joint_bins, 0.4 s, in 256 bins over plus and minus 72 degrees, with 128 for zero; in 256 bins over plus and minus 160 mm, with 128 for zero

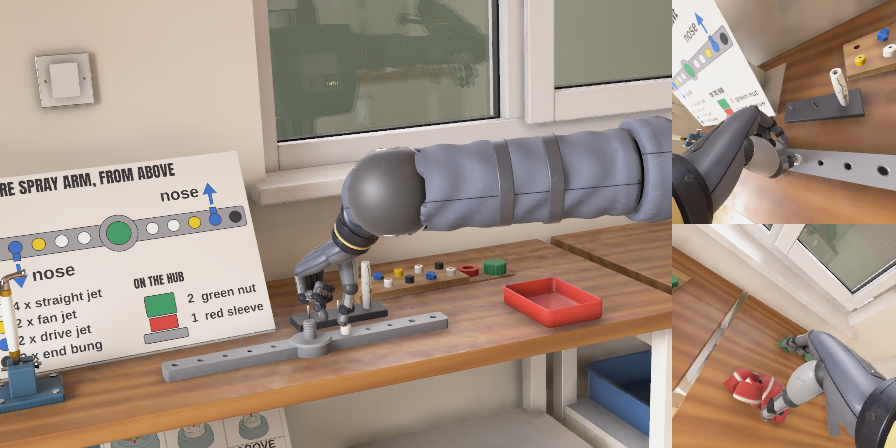R joints 88 40 -63 108 -118 98 -121, 555 -159 1052, 0 0 -100, 100 0 0, 96, tips 15 -12 123, 21 106 124, 4 106 125, -13 107 122, -28 104 102. L joints 79 85 -92 97 53 -57 68, 505 556 842, 1 -1 -100, -75 -66 0, 9, tips 15 -30 124, 15 -66 125, 6 -44 74, -10 -40 66, -22 -39 60. Torso joints 616. Base. Camera -806 761 1314, 96 -16 -24, -18 -98 -6

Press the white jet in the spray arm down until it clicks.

128 130 129 131 129 128 128 255 128 128 128 128 128 128 128 128 128 128 128 128 128 128 128 134 132 135 136 133 116 122 38 128 130 129 128 128 128 128 128 128 128 128 128 128 128 128 128 128 128 128
